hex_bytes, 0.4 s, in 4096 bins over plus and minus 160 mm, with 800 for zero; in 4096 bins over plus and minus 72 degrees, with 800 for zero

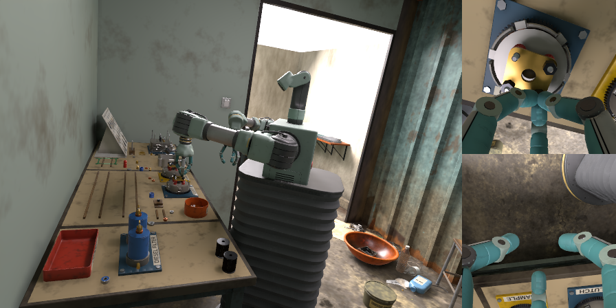R 48 418 1516, 0 100 0, -33 0 -94, 50, tips 0 -33 147, 28 17 146, -28 16 146. L -183 453 1328, 0 100 0, -92 0 38, 0, tips 0 6 144, 8 -5 145, -7 -4 145. Base. Camera 550, 3 24 97, 99 -13 0

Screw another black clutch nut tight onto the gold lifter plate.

800800800800800800A628008008008008008008008008007FB8028028007F8D43E8E800800800800800800800800800800800800
